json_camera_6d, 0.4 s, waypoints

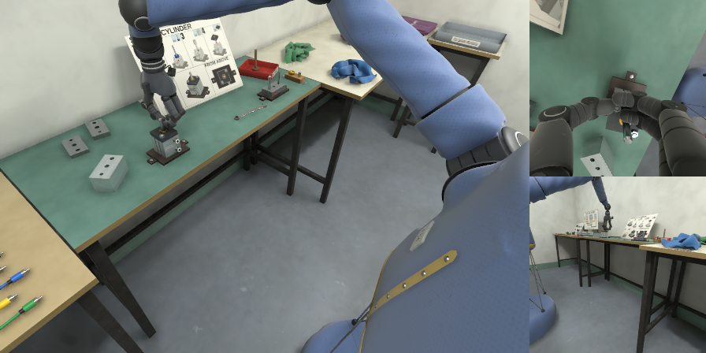R -320 -174 927, -5 72 69, 90 34 -29, 0, tips 0 -15 160, 15 1 156, -15 14 161. Base. Camera 1420, 4 -72 -69
{"arm": {"position": [-0.320, -0.174, 0.927], "rotation": [0.441, -0.608, 0.660, 0.896, 0.335, -0.290], "gripper": 0.000, "thumb": [0.000, -0.015, 0.160], "index": [0.015, 0.001, 0.156], "middle": [-0.015, 0.014, 0.161]}, "base": [0.000, 0.000, 0.000]}

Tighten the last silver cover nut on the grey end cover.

{"arm": {"position": [-0.326, -0.175, 0.926], "rotation": [-0.334, -0.666, 0.667, 0.941, -0.202, 0.270], "gripper": 0.014, "thumb": [0.000, -0.020, 0.159], "index": [0.015, 0.015, 0.159], "middle": [-0.015, 0.018, 0.161]}, "base": [0.000, 0.000, 0.000]}
